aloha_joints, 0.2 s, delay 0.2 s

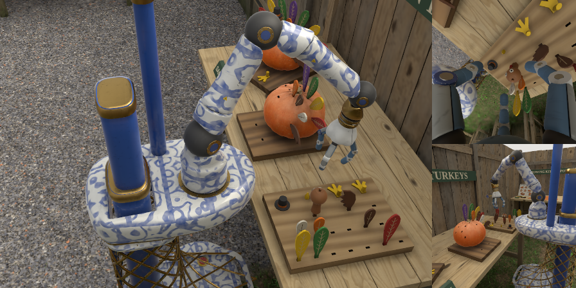R joints -22 26 -37 107 19 64 52, 444 -38 232, -18 7 -98, 24 -96 -12, 82, tips 0 -49 147, 43 24 147, -42 25 146. Torso joints 516. Base. Camera -123 -958 1230, 16 72 -68, 98 -22 0
[-0.385, 0.450, -0.644, 1.876, 0.330, 1.116, 0.900, 0.58, 0.000, -0.049, 0.147, 0.043, 0.024, 0.147, -0.042, 0.025, 0.146, 0.516, 0.000, 0.000, 0.000]

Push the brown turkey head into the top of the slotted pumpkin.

[-0.361, 0.520, -0.713, 1.932, 0.324, 1.033, 1.038, 0.58, 0.000, -0.050, 0.147, 0.043, 0.025, 0.147, -0.042, 0.025, 0.146, 0.516, 0.000, 0.000, 0.000]
